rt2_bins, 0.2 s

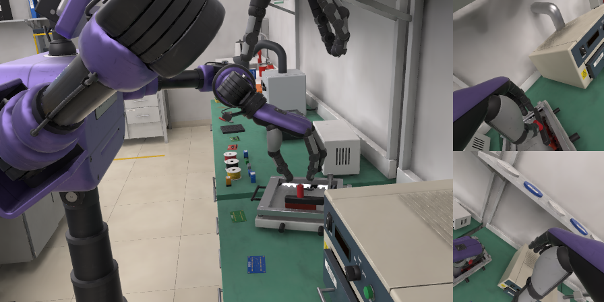R 628 -210 1439, 0 0 -100, 100 0 0, 168, tips 26 -19 216, 37 182 218, 7 183 219, -22 184 213, -49 181 180. L 695 22 1030, 17 -6 -98, -93 31 -18, 40, tips 26 -49 218, 37 -115 220, 7 -115 220, -22 -116 213, -48 -120 191. Camera 441 -1163 1538, 2 94 -33, 100 -5 -7

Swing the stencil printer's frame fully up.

0 129 128 144 128 128 128 0 128 128 128 128 128 128 128 128 128 128 128 128 128 128 128 128 128 143 128 128 128 193 128 128 128 128 128 128 128 128 128 128 128 128 128 128 128
